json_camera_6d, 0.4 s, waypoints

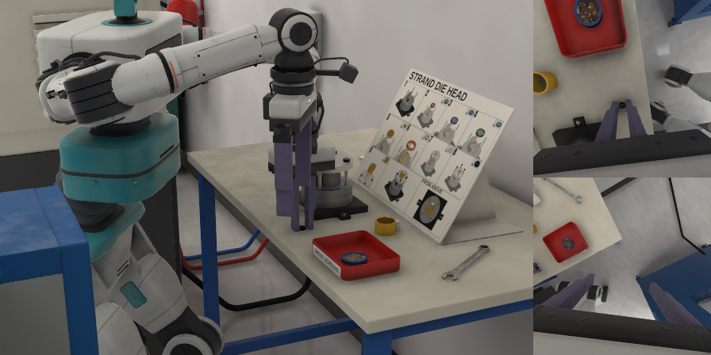R 44 24 1411, 2 95 32, -24 32 -92, 128. L 74 97 1853, 2 94 33, -95 12 -30, 19. Base. Camera 706, -2 -95 -32
{"right": {"position": [0.044, 0.024, 1.411], "rotation": [0.971, 0.061, -0.232, -0.239, 0.319, -0.917], "gripper": 0.128}, "left": {"position": [0.074, 0.097, 1.853], "rotation": [0.322, 0.304, -0.897, -0.947, 0.124, -0.297], "gripper": 0.019}, "base": [0.000, 0.000, 0.000]}

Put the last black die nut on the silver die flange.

{"right": {"position": [0.044, 0.024, 1.411], "rotation": [0.971, 0.061, -0.232, -0.239, 0.319, -0.917], "gripper": 0.128}, "left": {"position": [0.074, 0.096, 1.853], "rotation": [0.321, 0.303, -0.897, -0.947, 0.124, -0.297], "gripper": 0.000}, "base": [0.000, 0.000, 0.000]}
